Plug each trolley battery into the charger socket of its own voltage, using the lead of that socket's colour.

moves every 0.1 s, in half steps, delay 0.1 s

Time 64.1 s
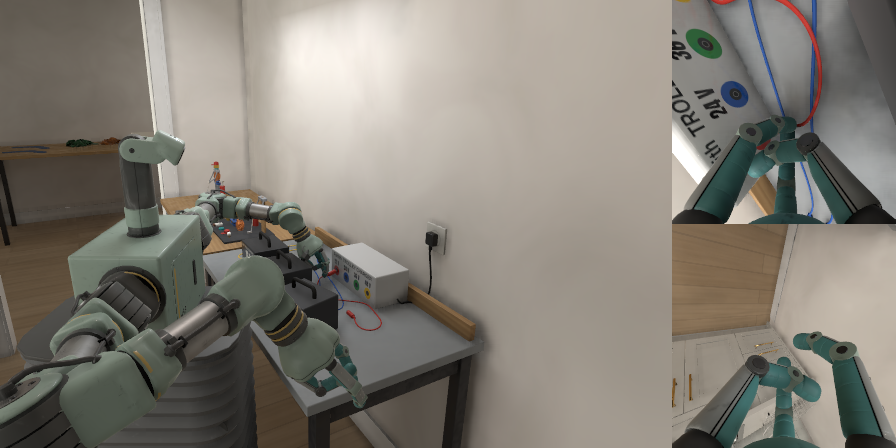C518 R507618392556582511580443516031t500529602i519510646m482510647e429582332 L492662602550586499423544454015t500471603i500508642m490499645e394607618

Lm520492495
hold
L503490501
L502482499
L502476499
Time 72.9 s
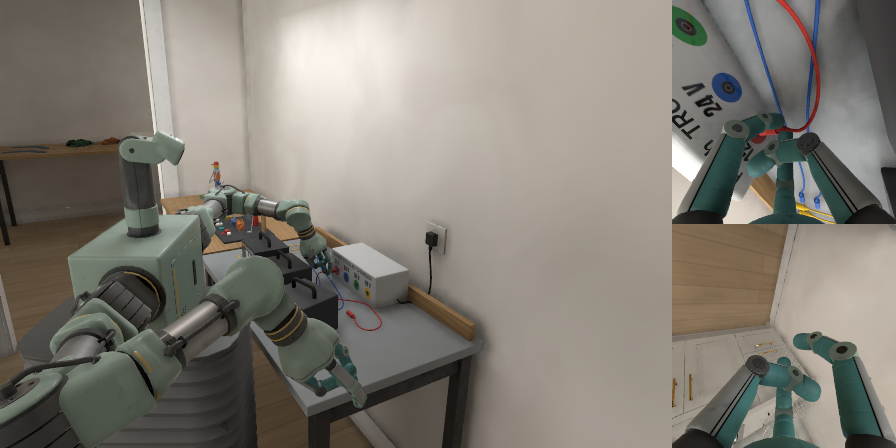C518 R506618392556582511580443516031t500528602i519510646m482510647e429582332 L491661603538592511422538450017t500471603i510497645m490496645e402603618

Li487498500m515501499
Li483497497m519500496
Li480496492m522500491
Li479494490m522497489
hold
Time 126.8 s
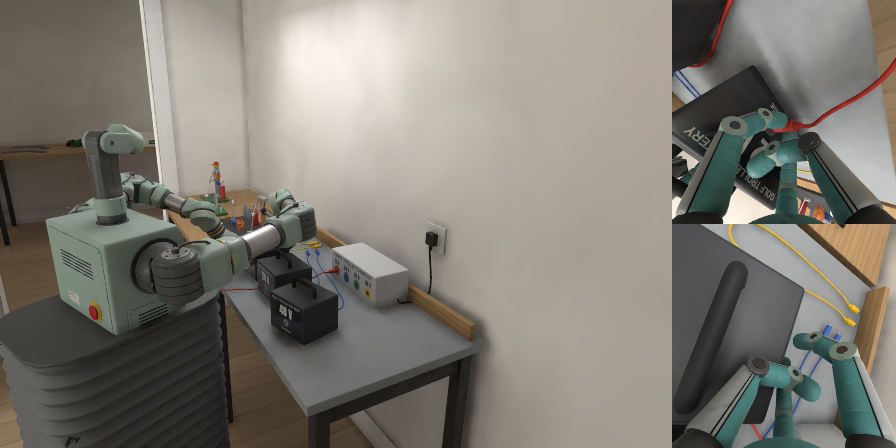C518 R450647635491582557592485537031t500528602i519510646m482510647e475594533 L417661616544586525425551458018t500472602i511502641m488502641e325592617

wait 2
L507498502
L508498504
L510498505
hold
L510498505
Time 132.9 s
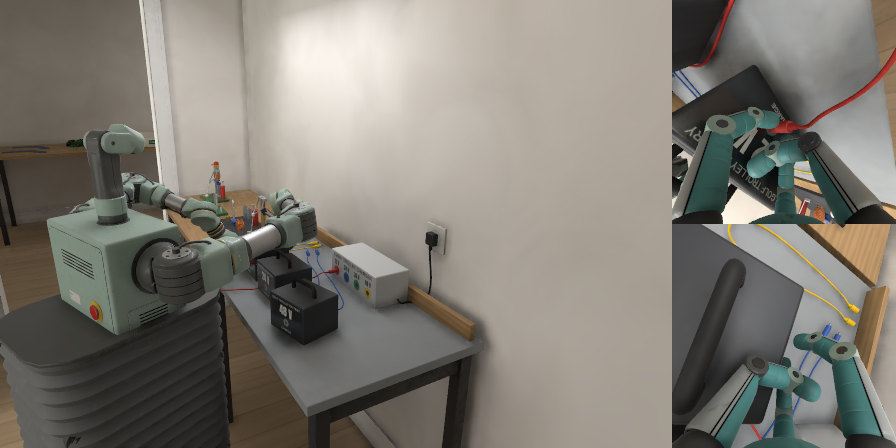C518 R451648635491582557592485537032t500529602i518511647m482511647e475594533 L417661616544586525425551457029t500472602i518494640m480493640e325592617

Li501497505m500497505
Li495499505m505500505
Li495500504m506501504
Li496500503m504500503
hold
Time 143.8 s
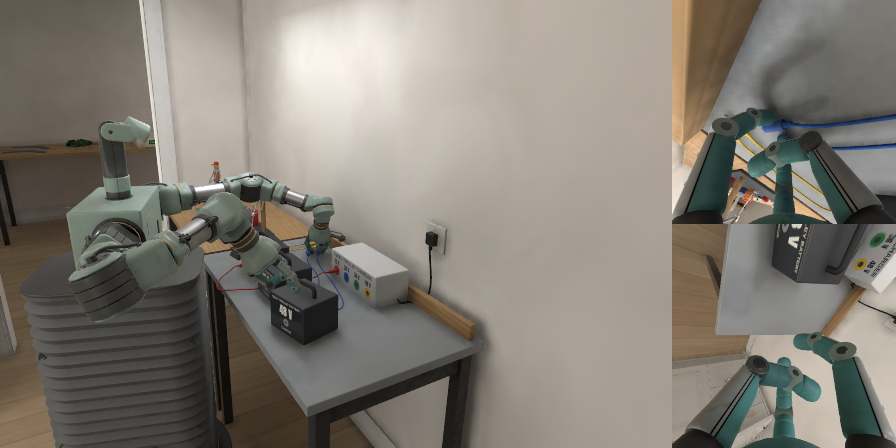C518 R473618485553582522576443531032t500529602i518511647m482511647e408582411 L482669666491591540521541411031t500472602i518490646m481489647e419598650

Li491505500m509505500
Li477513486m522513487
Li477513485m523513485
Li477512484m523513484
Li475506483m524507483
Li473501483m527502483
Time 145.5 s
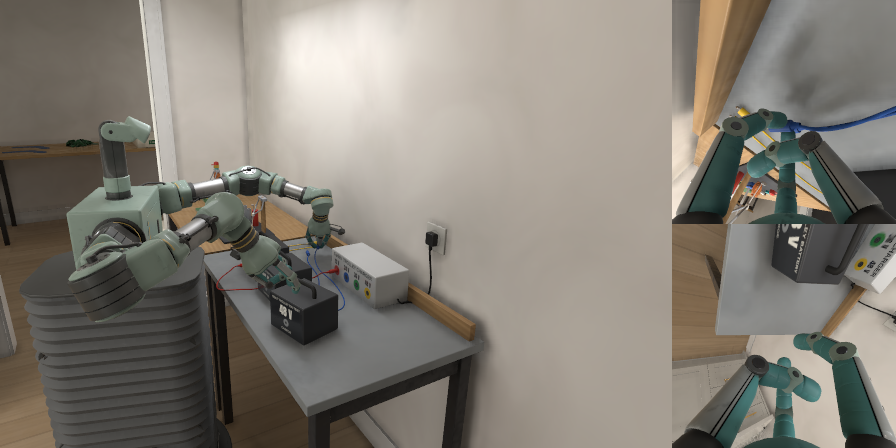C518 R473618485553582522576443531032t500529602i518511647m482511647e408582411 L483659662494591540514541410018t500472603i511501642m488499643e418591651

L507390413500550500500
L508396408500552500500
L509404404498552501500
L510422395498552501500
L511438388498552501500
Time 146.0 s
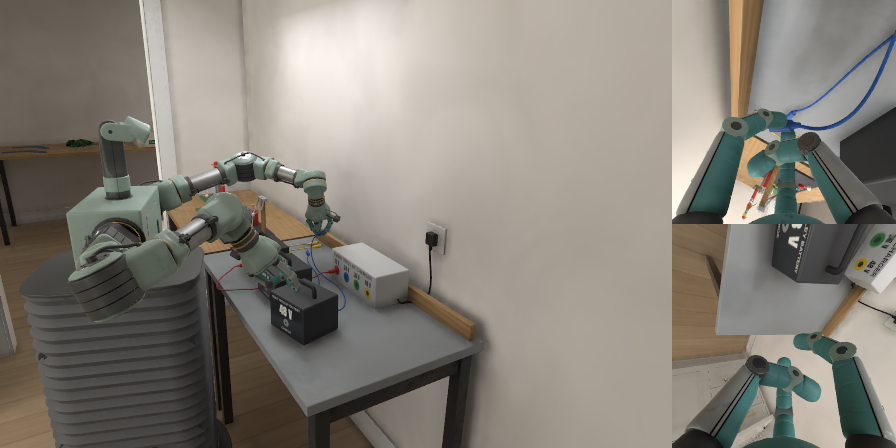C518 R473618485553582522576443531032t500529602i518511647m482511647e408582411 L485639645507591540484541410018t500472602i511501642m488499643e416578649

L511460380500552500500
L513478373500552500500
L514500370500552500500
L514516370500552500500
L513534375500552500500
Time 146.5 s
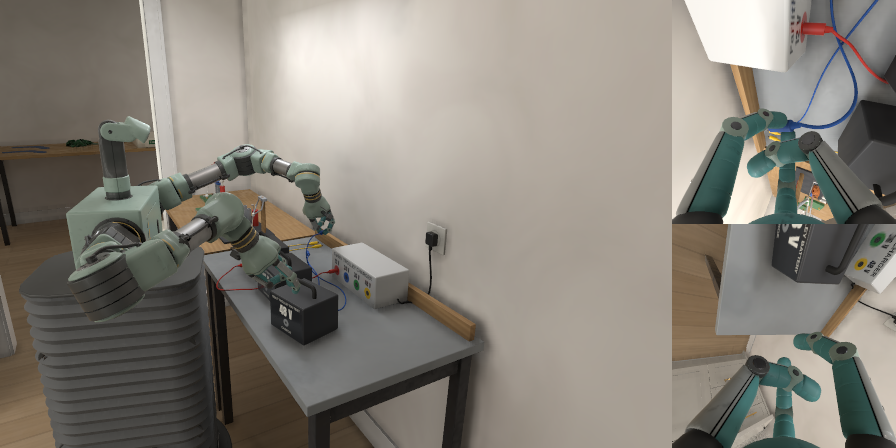C518 R473618485553582522576443531032t500528602i518511647m482511647e408582411 L489632622520591535454541421018t500472603i511501642m488499643e419571642

L512548377498552501500e537542455
L511562382498552501500
L513568387498552501500
L519566404499548498500
L529556424499542498500
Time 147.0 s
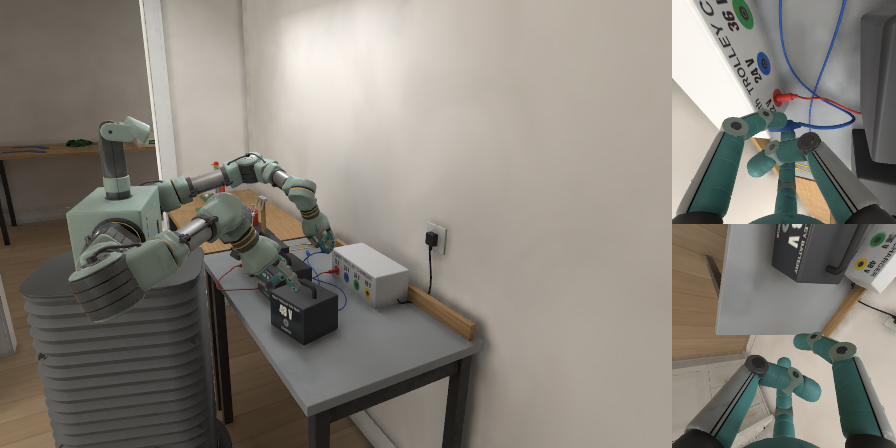C518 R473618485553582522576443531032t500529602i518511647m482511647e408582412 L492641598530592526430540441018t500472602i511501642m488499643e425578633

L539538459499528498500
L542522487
L533510503
hold
hold
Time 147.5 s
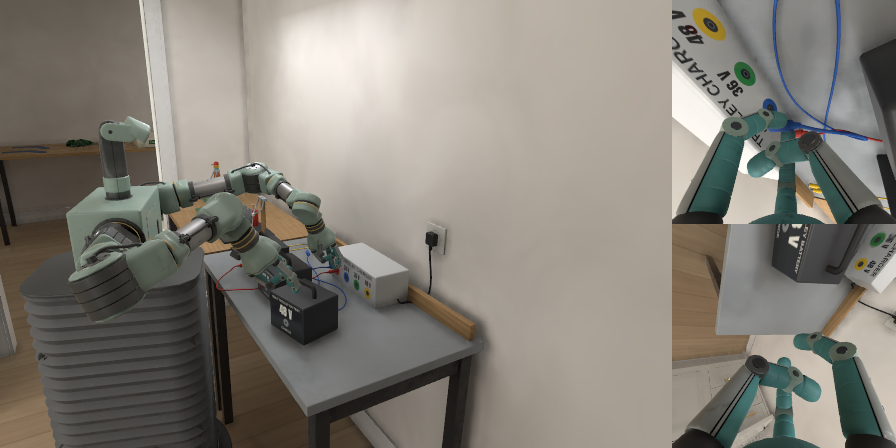C518 R473618485553582522576443531032t500529602i518511647m482511647e408582412 L499649589535591520420540455018t500472603i511501642m488499643e429584627

hold
hold
hold
L498512501499496498500
L501528502501492497500
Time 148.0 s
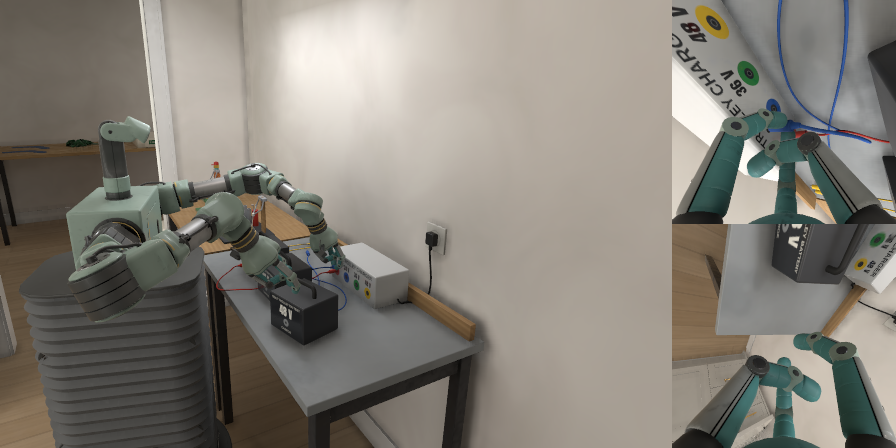C518 R473618485553582522576443531032t500529602i518511647m482511647e408582412 L500649589535591520420541455018t500472602i511501642m488499643e429585627

L501548502502488495500
L503556501504484494500
L505552502502486495500
L508542504502488495500
L506524506
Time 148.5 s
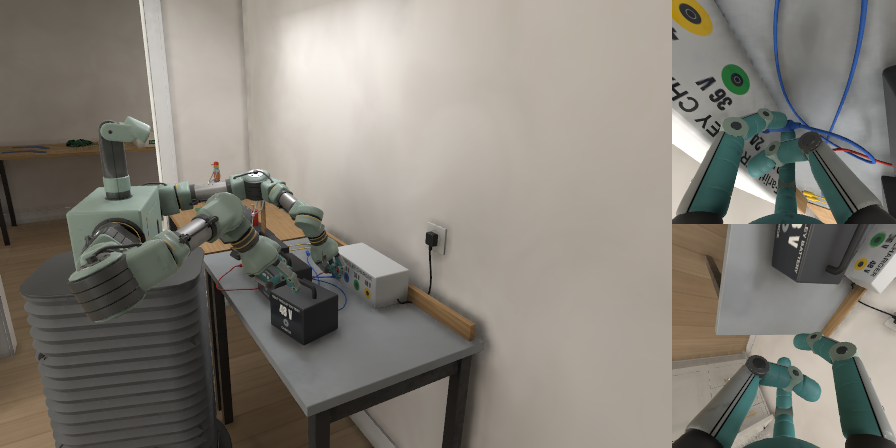C518 R473618485553582522576443531032t500528602i518511647m482511647e408582412 L501658589536590524425543450017t500472603i511501642m488499643e431590625

hold
L499502503
hold
hold
hold
L503496501
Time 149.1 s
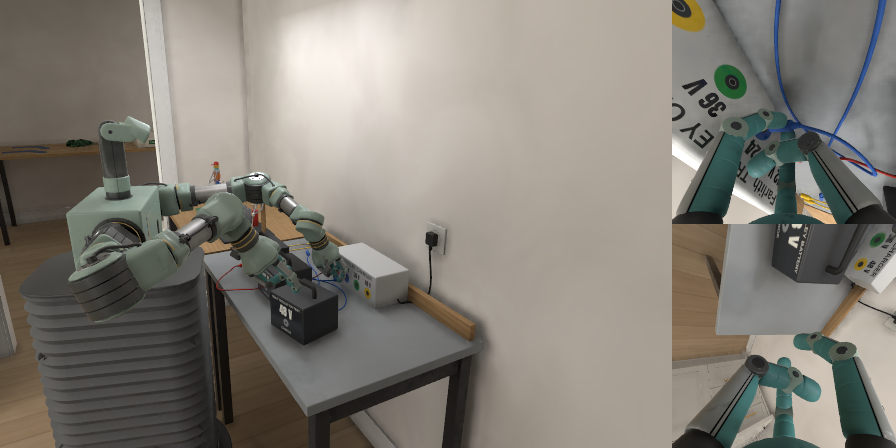C518 R473618485553582522576443531032t500528602i518511647m482511647e408582412 L502661590537589526427545448018t500472602i511501642m488499643e431592624

L506494500
L507494502495500498500
L506494504490500495500
L503496508484500491500
L501494508481500490500
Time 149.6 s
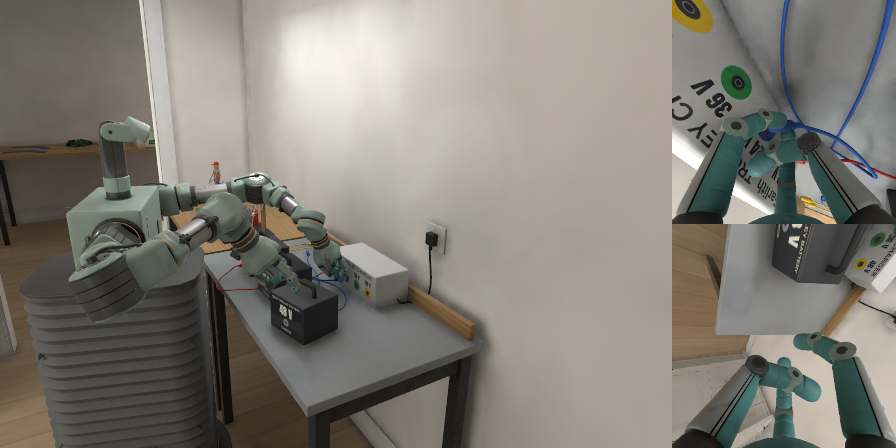C518 R473618485553582522576443531032t500529602i518511647m482511647e408582412 L503660590538590523427544447017t500472603i511501642m488499643e431592624

L501496508492500494500
L502498506505500502500
L505500502520500510500
L506500498529500515500
L508498497529500515500
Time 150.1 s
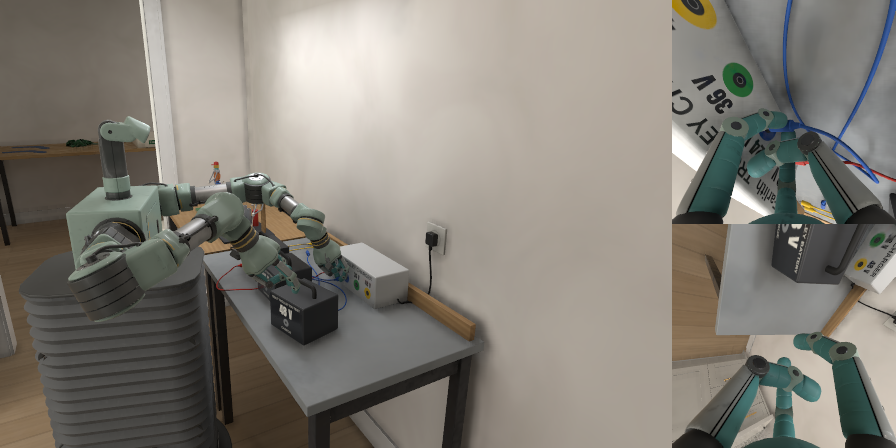C518 R473618485553582522576443531032t500529602i518511647m482511647e408582412 L504661590538590523427544447018t500472602i510501642m488500642e431593626

L508496499524500513500
L505494502513500506500
L505494507499500498500
L503496509489500493500
L504496511483500489500
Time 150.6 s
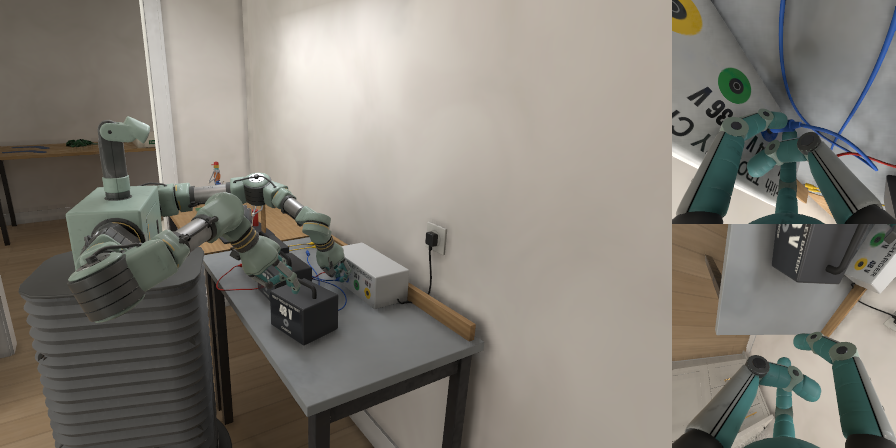C518 R473618485553582522576443531032t500528602i518511647m482511647e408582412 L504660590532589532425545451018t500472603i510502642m488501642e433591616

L503498509486500490500
hold
hold
hold
hold
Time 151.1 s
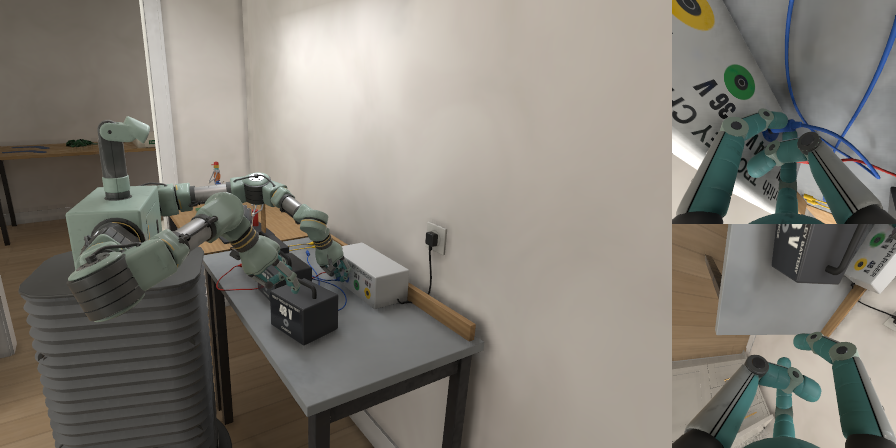C518 R473618485553582522576443531032t500529602i518511647m482511647e408582412 L505660590536590526427544448018t500472602i510502641m488501642e432592621

hold
L503498509
L505498513
L506500517
L506500517
L506500517
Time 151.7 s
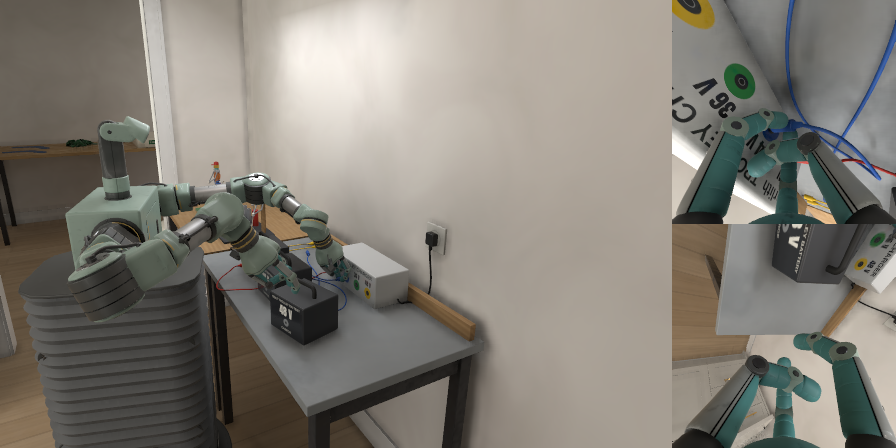C518 R473618485553582522576443531032t500529602i518511647m482511647e408582412 L505661591536590525427544448018t500472603i510503641m488502641e432592622

hold
hold
hold
hold
L507500513
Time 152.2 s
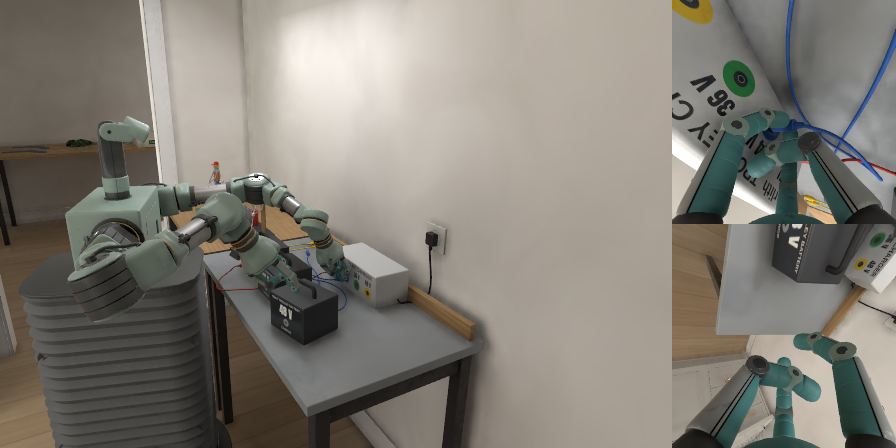C518 R473618485553582522576443531032t500529602i518511647m482511647e408582412 L505661591536590525426544448018t500472602i511504640m489502641e432592622

L508502516
L509502518
L507504519
hold
Lt500501494
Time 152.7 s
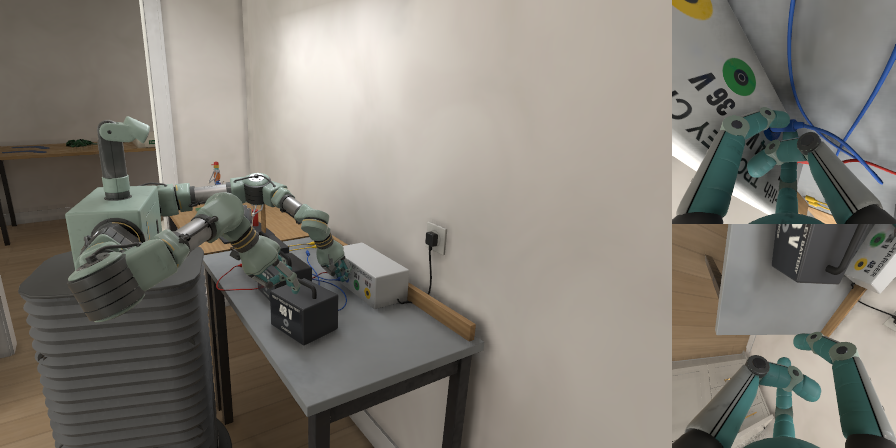C518 R473618485553582522576443531032t500528602i518511647m482511647e408582412 L506661592536590525426544449018t500472602i511504640m489502641e432593623

Lt500503495
L505502515t500502494
Lt500500502
Lt500498504
L503502514t500498506
L498502511
L492502507
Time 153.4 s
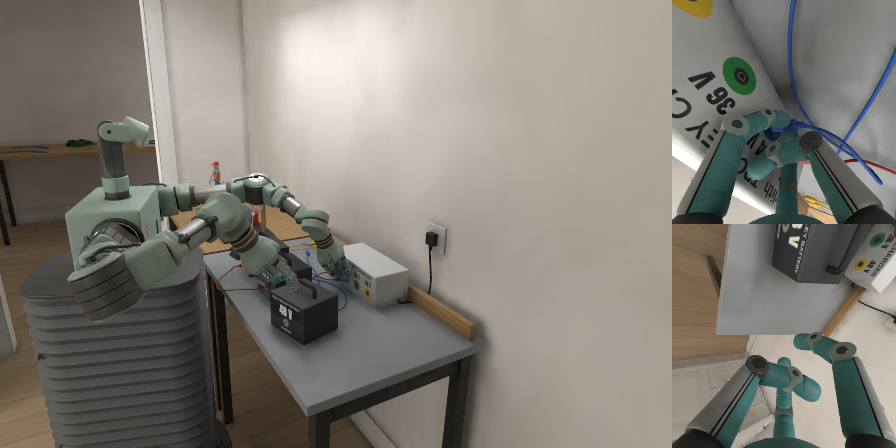C518 R473618485553582522576443531032t500528602i518511647m482511647e408582412 L506661592536590525426544449018t500472601i511505640m489502640e432593623

L486502503e499508504
L481502500t500500497
Lt500500498m525501485
Lt500500499i471500482m524503484
Lt500500502m524505484
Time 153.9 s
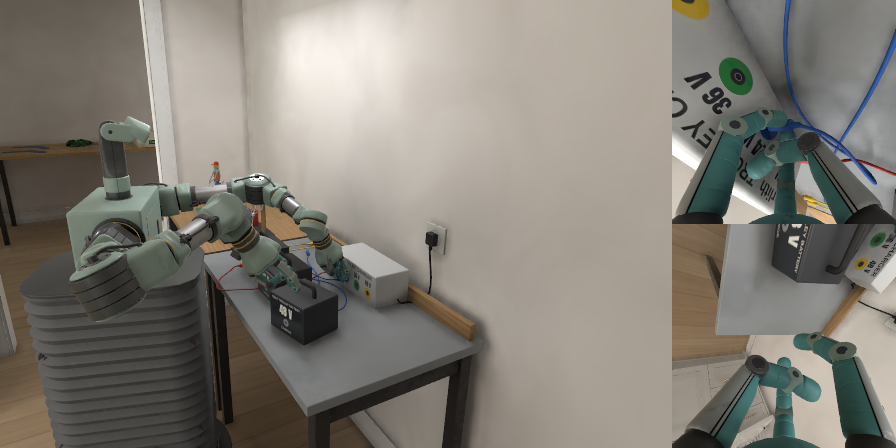C518 R473619485553582522576443531032t500529602i518511647m482511647e408582412 L505661592537589525427545449017t500472600i512502642m491498642e431593624

Li470502481
hold
hold
Li505495497m490494499
Li511494498m489494498
Li511494498m489494498
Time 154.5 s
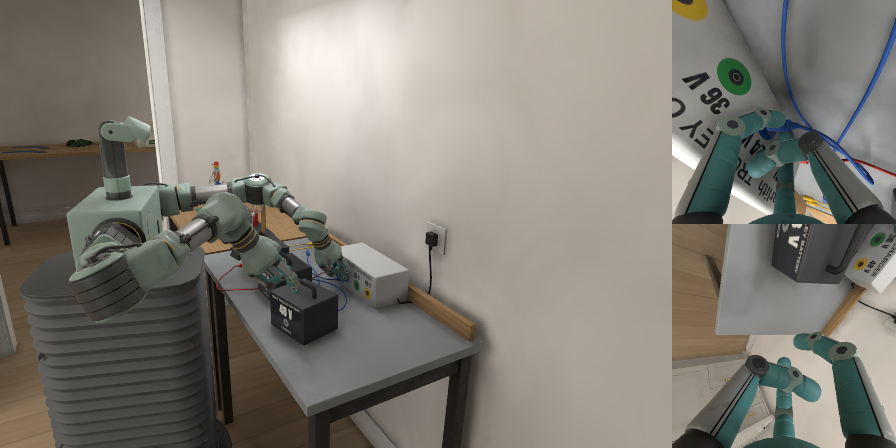C518 R473618485553582522576443531032t500529602i518511647m482511647e408582412 L504661592537589525427545448020t500472602i514499641m489496641e431593624

Li511495497m486493500
Li506494502m495496503
Li499496506m501498505
Li492498504m506501504
Li493499504m505501503
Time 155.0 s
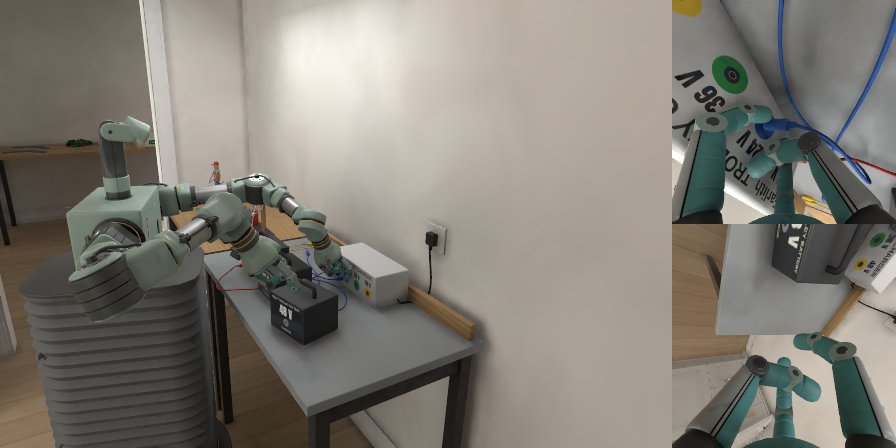C518 R473618485553582522576443531032t500529602i518511647m482511647e408582412 L504662592536590526427545448037t500472602i525491643m477488644e431593624

Li496499503m503501502
Li499499503
Li498499503
Li496499502
Li495499502
Li494500500
L496496501i494500497
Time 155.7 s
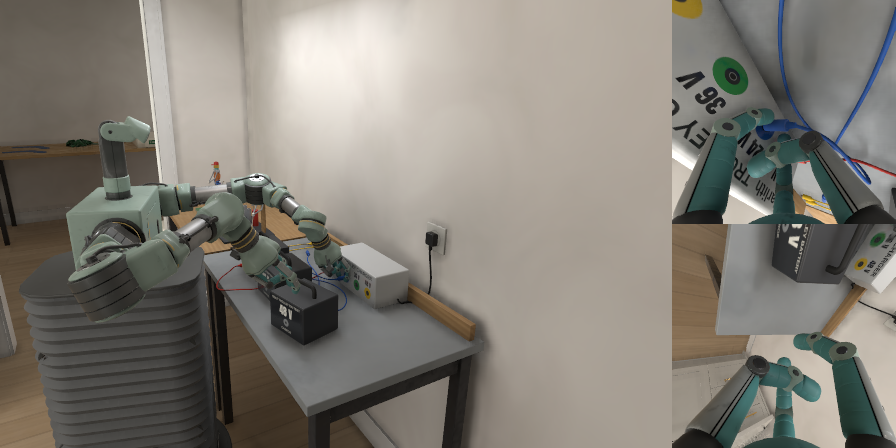C518 R473618485553582522576443531032t500529602i518511647m482511647e408582412 L504662592536590526427545448031t500472602i519489649m481490646e431593624

L497486499i495501495
L494472496i499499496
L489442493i501499496
L478420497500498500500i502499496
L463408515500486500500i502500500
L446410538500472500500i501501502
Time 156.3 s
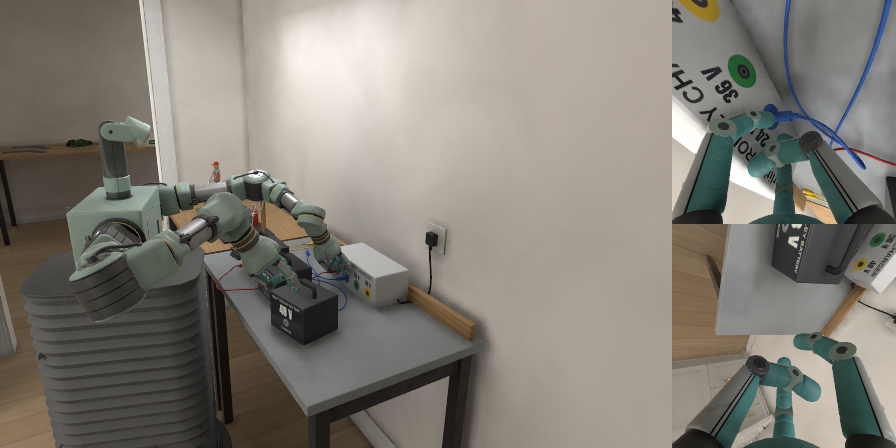C518 R473618485553582522576443531032t500528602i518511647m482511647e408582412 L503655591536590526427545448031t500472602i517489643m481490646e431589624

L433420562500460500500i500501503
L428432578502454499500i500501502
L430448590502450499500
L435464599502450499500
L441482610503448501500e469488556
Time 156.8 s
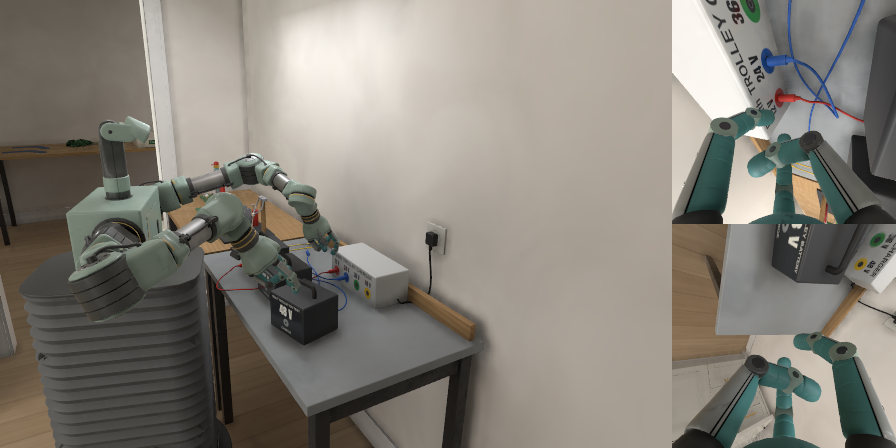C518 R473618485553582522576443531032t500529602i518511647m482511647e408582412 L491641602530589534441545433031t500472602i519490646m481490646e425576633

L448494618503448501500
L453504625503448501500
L455508626502448499500
L456510628502450499500
L458510627502450499500
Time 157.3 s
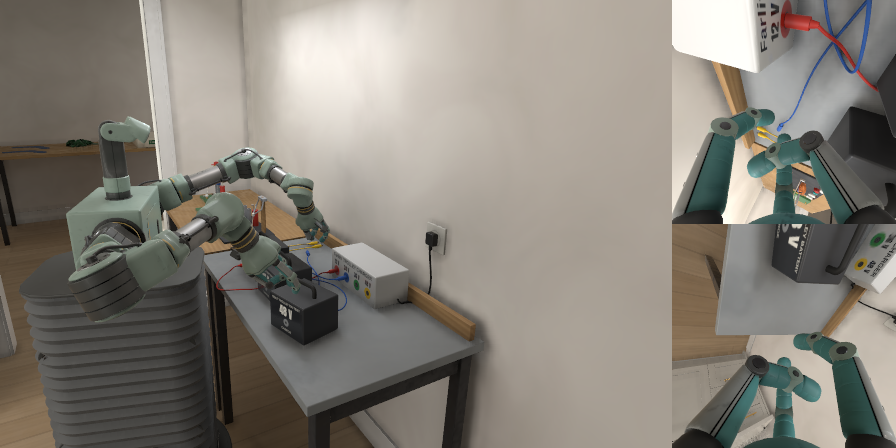C518 R473618485553582522576443531032t500529602i518511647m482511647e408582412 L481639625516589543467546418031t500472602i519490646m481490646e418574644

L458514627502450499500
L461520624502450499500
L469536617504450499500
L479552609504450499500
L490570597504450499500e508564512
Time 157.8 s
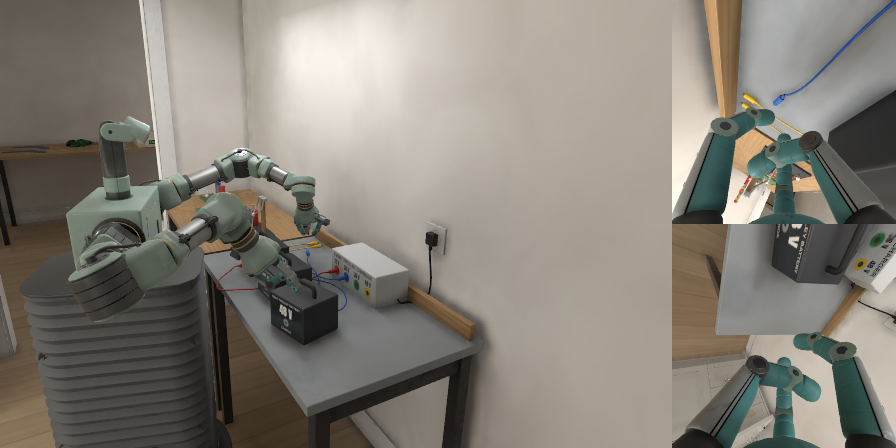C518 R473618485553582522576443531032t500529602i518511647m482511647e408582411 L474643648502588547496547412031t500472602i519490646m481490646e412577654

L497582582502454499500
L499580558502468499500
L499566534
L497542516
hold
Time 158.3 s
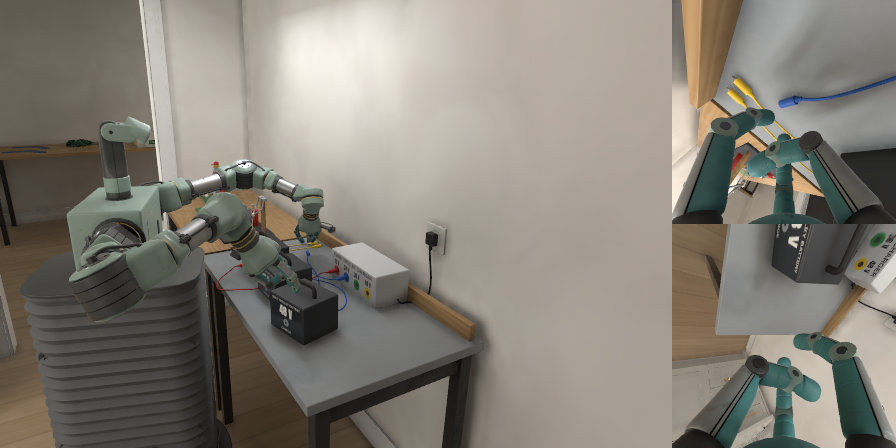C518 R473618485553582522576443531032t500528602i518511647m482511647e408582411 L473657663489588547520548415031t500472602i519490646m481490646e413588656

L497508503
hold
hold
hold
L499510498500498500500
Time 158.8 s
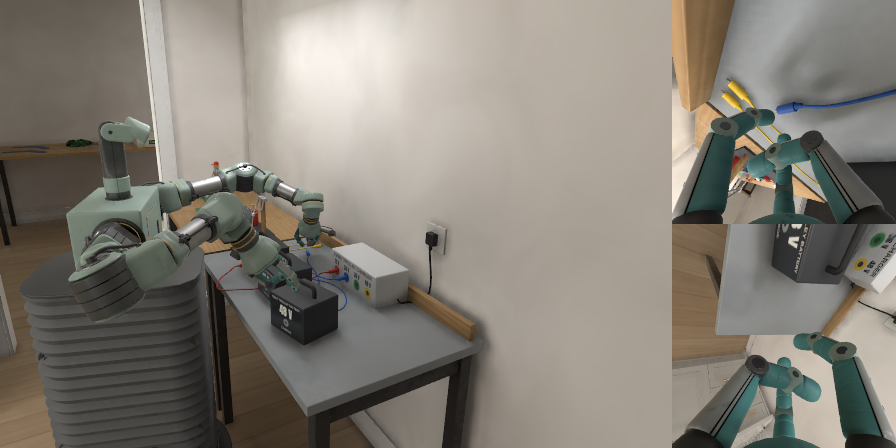C518 R473618485553582522576443531032t500529602i518511647m482511647e408582411 L473660664489587547520549415031t500472602i519490646m481490646e413590656

L499524498
L499534498
L500538500
L500534500
L498530501
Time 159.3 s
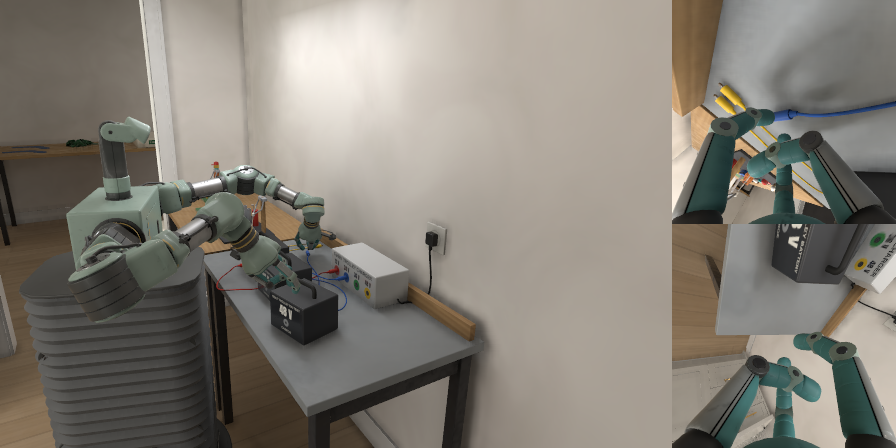C518 R473618485553582522576443531032t500529602i518511647m482511647e408582411 L473665664488587547521549415031t500472602i519490646m481490646e415593655

L497522499
hold
hold
hold
hold
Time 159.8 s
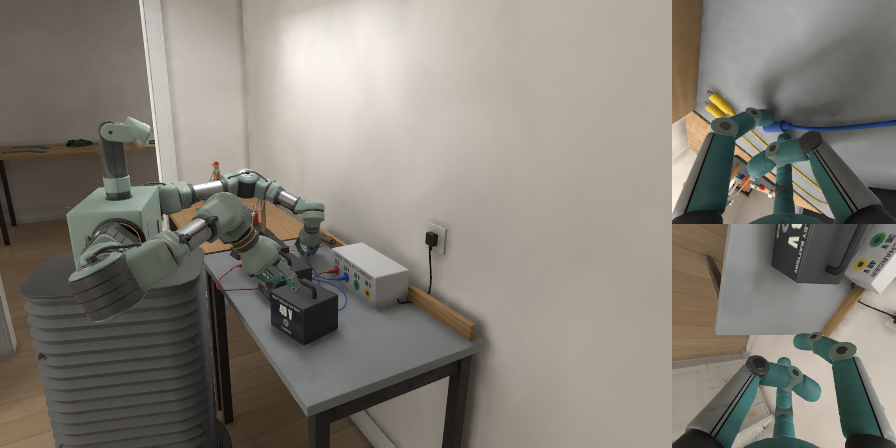C518 R473618485553582522576443531032t500528602i518511647m482511647e408582411 L473669664488587547521549415031t500472602i519490646m481490646e415596655

Li491504500m509504500
Li478512488m522512488
Li477513485m523513485
Li478513484m522513484
Li476508483m523509483
Li474503483m525504483
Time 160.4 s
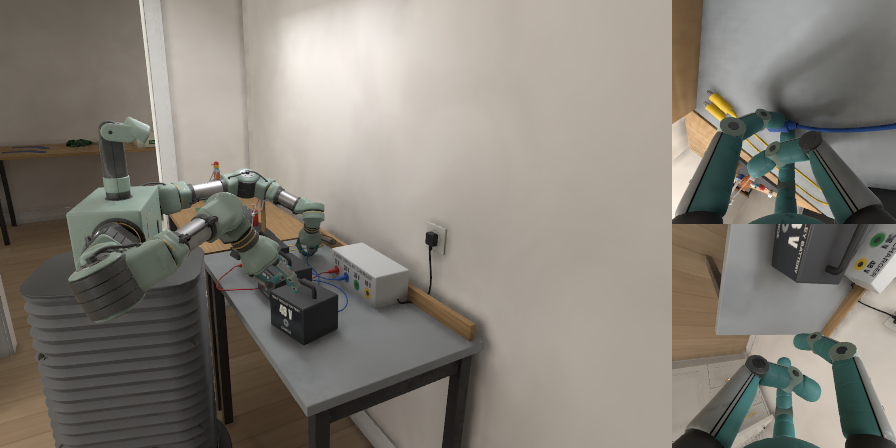C518 R473618485553582522576443531032t500528602i518511647m482511647e408582411 L473669664489587547521549415018t500472602i511500642m488499642e415596655

Li474501483m526502483
hold
hold
L495482504
L494464508
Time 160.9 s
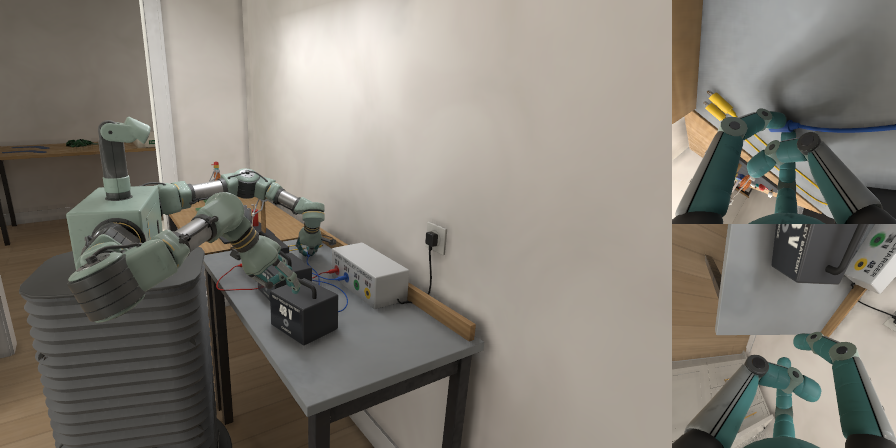C518 R473618485553582522576443531032t500529602i518511647m482511647e408582411 L473669663489587547521549415018t500472602i511500642m489500642e415596655

L490440519504500501500
L484422527509502501500
L475410536514504504500
L469402545517504505500
L466400548518506504500
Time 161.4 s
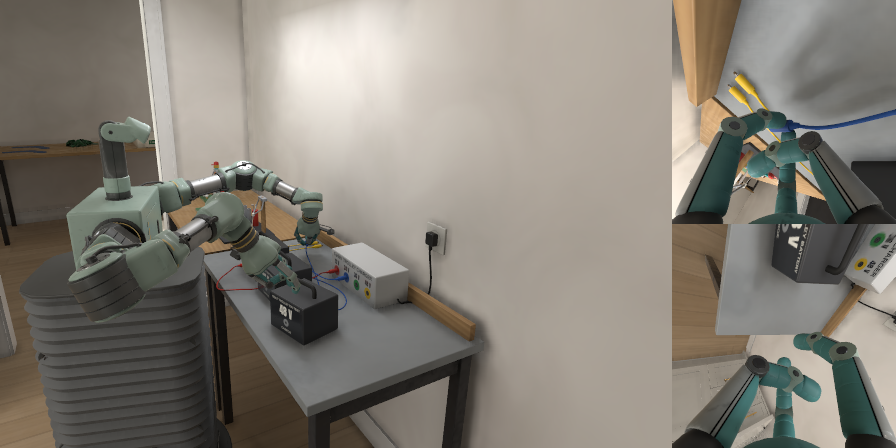C518 R473618485553582522576443531032t500529602i518511647m482511647e408582411 L471657668488585551519553417018t500472602i511500642m489500642e413589657

L464398549520506503500
L463398545521506505500e470438511
L463396540523506505500
L463392532523508505500
L461390527523510505500
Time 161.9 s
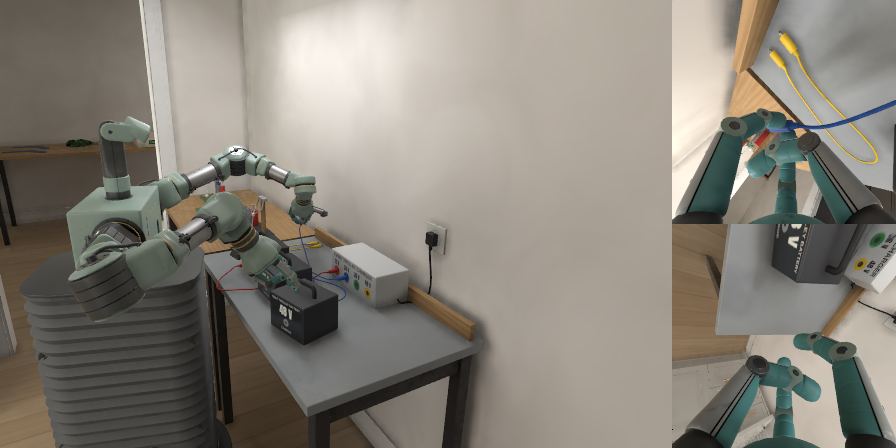C518 R473618485553582522576443531032t500528602i518511647m482511647e408582411 L464638677489577563514564424018t500472602i511500642m489500642e406575660

L460386518522514503500
L459384510522516503500
L460382501522518501500
L459384491522520503500
L458386477524520502500
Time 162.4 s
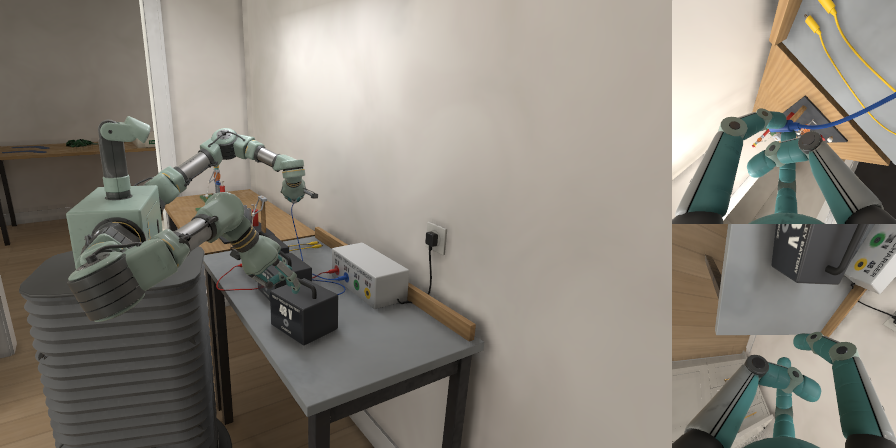C518 R473618485553582522576443531032t500528602i518511647m482511647e408582411 L458616680494567574506574434018t500472602i511500642m489500642e397560660

L455390463522522503500e452428479
L452398441515526501500
L449408420507530502500
L447424398501534502500
L447440381496534501500
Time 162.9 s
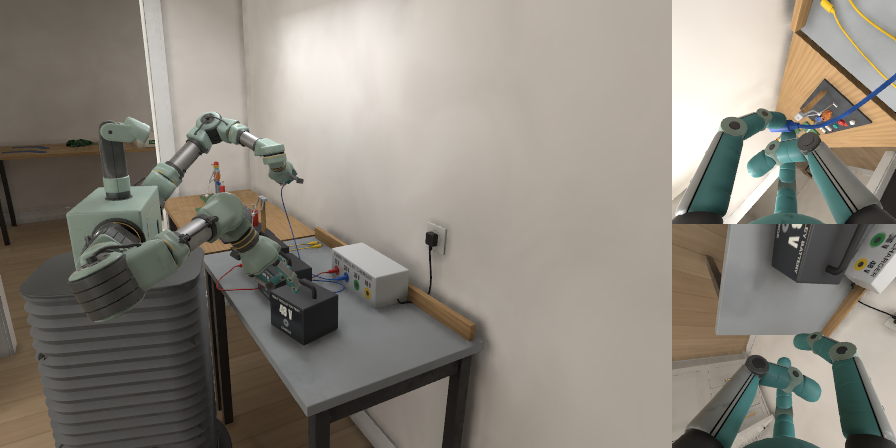C518 R473618485553582522576443531032t500529602i518511647m482511647e408582412 L450596670507558581495581442018t500472602i511500642m489500642e387546657

L448454370492534503500
L449464365491534503500
L448474364491534503500e489470474
L447486362491534503500e501478474
L447502362487530505500
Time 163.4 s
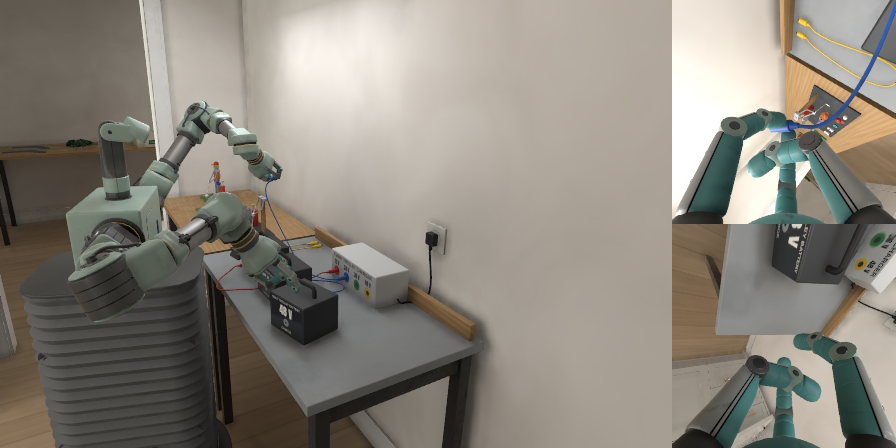C518 R473618485553582522576443531032t500529602i518511647m482511647e408582412 L441588645525562575480579442018t500472602i511500642m489500642e379536652

L446518364484524508500
L448536370478518510500
L448552376474514511500
L448568383473512514500
L450582388473510514500
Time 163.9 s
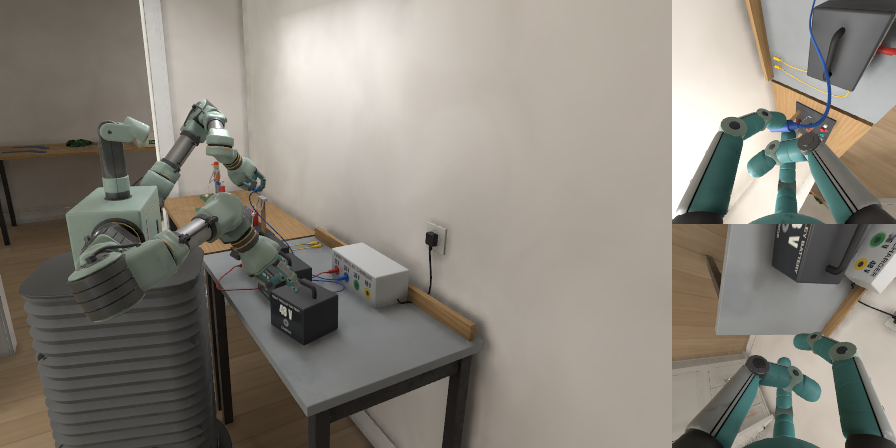C518 R473618485553582522576443531032t500528602i518511647m482511647e408582412 L431594619532571563467570437018t500472602i511500642m489500642e385535646

L455594397475508513500e609564466
L460604404477508512500e617578459
L465614413481506511500e619590452
L470620420482506510500e616598444
L473624429486504509500e610606444
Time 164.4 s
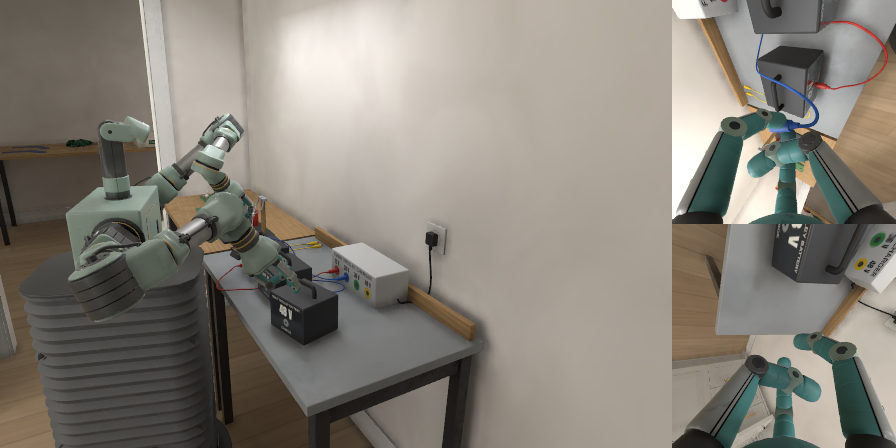C518 R473618485553582522576443531032t500529602i518511647m482511647e408582412 L424613599529582550458558430018t500472602i511500642m489500642e405546638

L478620438486504507500
L483604451489504506500
L486580465491504505500
L490548478
hold
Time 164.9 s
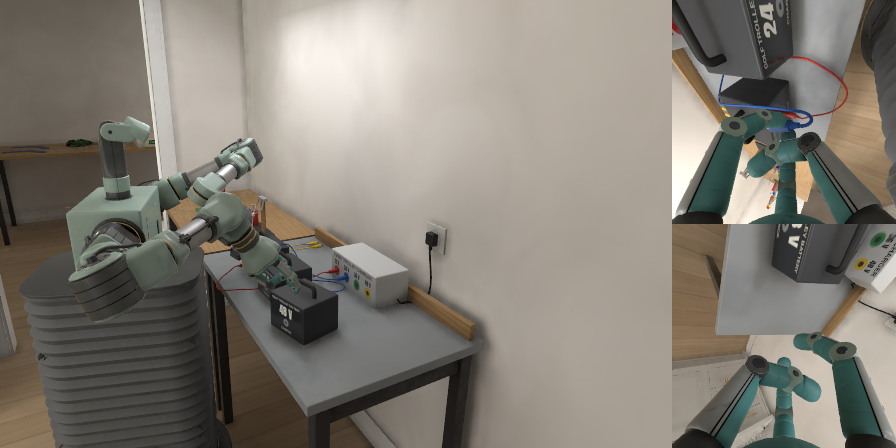C518 R473618485553582522576443531032t500529602i518511647m482511647e408582412 L420634588527586543454551427018t500472602i511500642m489500642e422564628

hold
hold
hold
hold
L503484501499498498500
L506470500501498497500
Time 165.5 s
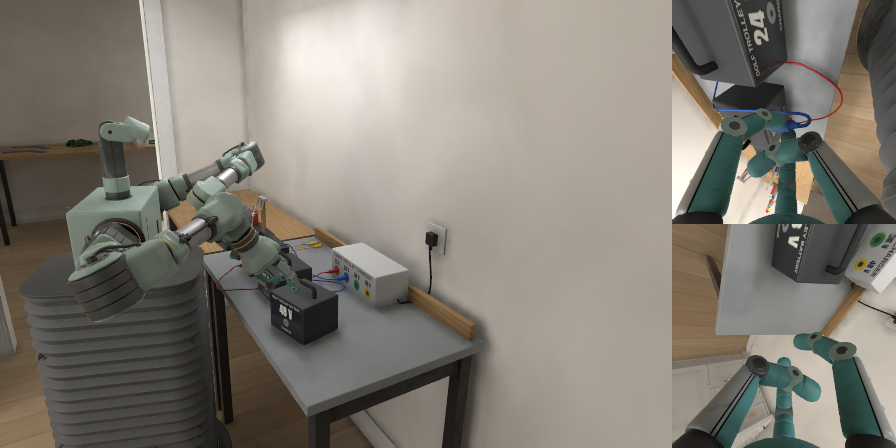C518 R473618485553582522576443531032t500529602i518511647m482511647e408582412 L420636587526587542453550427017t500472602i511500642m489500642e424567626

L515448499505498496500
L520432497507498495500
L524420496507498495500
L526416495509496495500
L527414497509496495500
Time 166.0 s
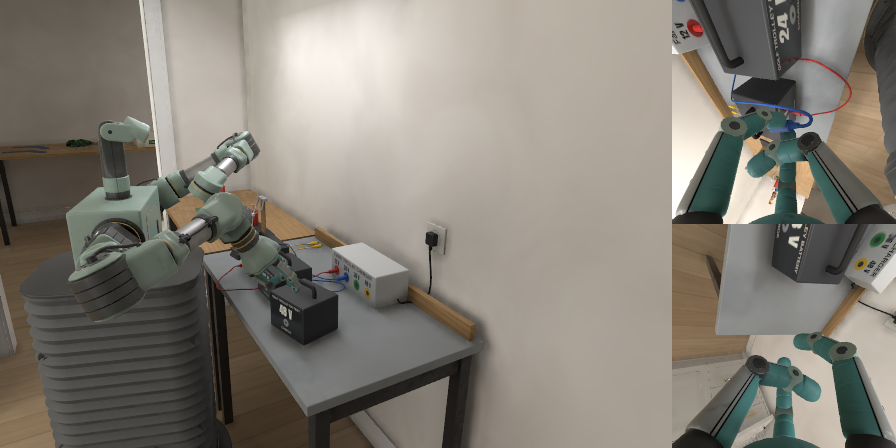C518 R473618485553582522576443531032t500528602i518511647m482511647e408582412 L424625586528585545456553428018t500472602i511500642m489500642e420558626

L527416497509496495500
L523426498507498495500e465448491
L516440498505498496500
L510460499
L504478501
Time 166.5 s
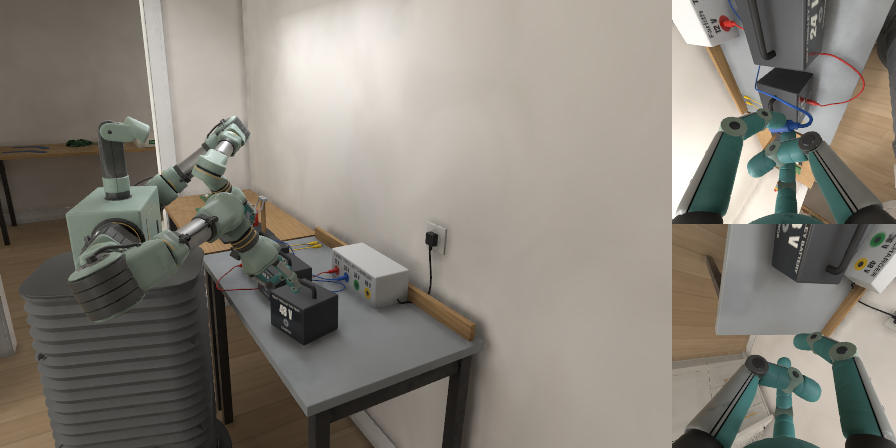C518 R473618485553582522576443531032t500529602i518511647m482511647e408582412 L429611586529582550459558430018t500472602i511500642m489500642e413546624

hold
hold
hold
L512486504503500497500
L530474506509500495500
L556454510514500491500
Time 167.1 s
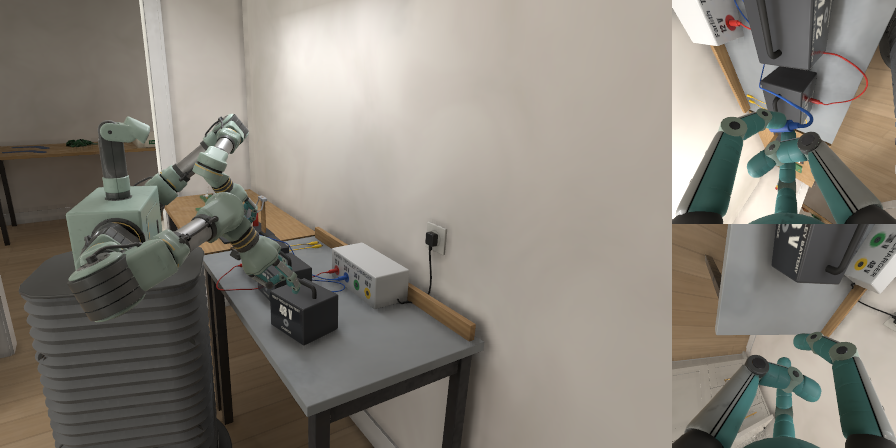C518 R473618485553582522576443531032t500529602i518511647m482511647e408582412 L430609586530581551459559430018t500472602i511500642m489500642e411544624

L579436513519500489500
L593422518524500485500
L599410522526500484500
L591404525526500484500
L580402527523502486500e468462463
